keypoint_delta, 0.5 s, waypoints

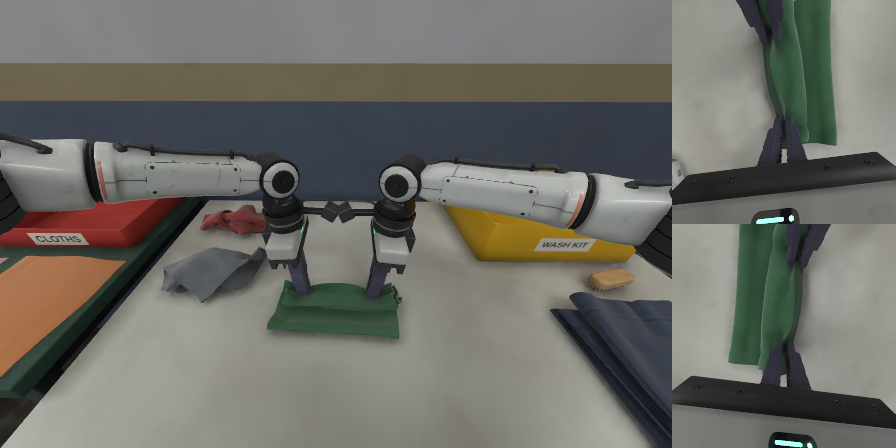R 79 422 354, -9 100 1, 5 -1 100, 9. L -71 422 361, 9 100 0, -5 1 -100, 8. Base. Head 0 36. Camera 449, 0 58 81, 100 0 0

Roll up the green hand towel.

R500501493502500512502498503 L499502494500500510500499501 B500500500 E500500
